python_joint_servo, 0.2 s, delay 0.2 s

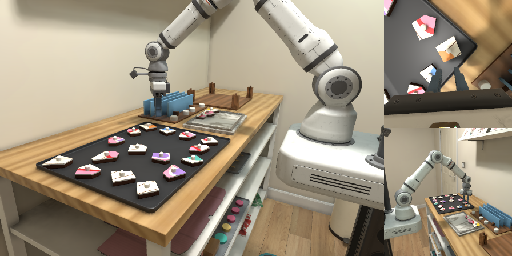R joints -7 39 93 0 48 -34, 638 73 954, 0 0 -100, 66 -75 0, 26. Torso joints 538. Base. Camera 107 847 1200, 42 -85 -31, -89 -45 4
arm.servo_j([-0.125, 0.681, 1.616, 0.002, 0.846, -0.601])
arm.gripper.move(0.026)
torso.move(0.538)
base.move(0.000, 0.000, 0.000)

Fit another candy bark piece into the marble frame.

arm.servo_j([-0.247, 0.795, 1.408, 0.004, 0.940, -0.752])
